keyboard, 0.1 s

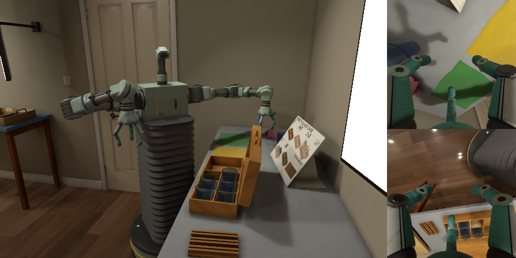R -299 411 1156, 0 100 -1, 82 0 58, 86, tips 0 -51 146, 44 25 146, -44 26 146. L 471 520 1706, -1 100 -1, -62 -1 -78, 90, tips 0 53 146, 46 -26 146, -46 -26 147. Base. Camera 670, 0 29 96, 100 1 0

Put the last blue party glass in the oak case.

L> d19 f2 w6 q2
